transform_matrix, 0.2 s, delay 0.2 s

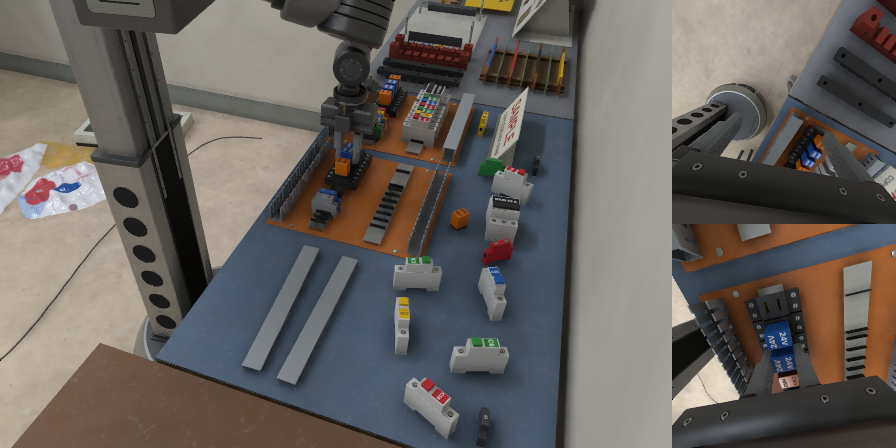R 375 15 59, -1 -7 -100, 99 -13 0, 27. L 299 459 173, 0 0 -100, 99 14 0, 110. Base. Camera 558 -937 712, -16 73 -66, 98 22 1
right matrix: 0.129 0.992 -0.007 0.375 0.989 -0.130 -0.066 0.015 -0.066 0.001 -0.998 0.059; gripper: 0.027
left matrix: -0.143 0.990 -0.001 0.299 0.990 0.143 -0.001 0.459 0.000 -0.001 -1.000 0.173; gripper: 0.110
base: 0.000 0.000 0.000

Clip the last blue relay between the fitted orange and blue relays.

right matrix: 0.128 0.992 0.006 0.375 0.992 -0.128 -0.003 0.013 -0.002 0.006 -1.000 0.046; gripper: 0.015
left matrix: -0.143 0.990 -0.002 0.300 0.990 0.143 -0.001 0.460 -0.001 -0.002 -1.000 0.172
base: 0.000 0.000 -0.001
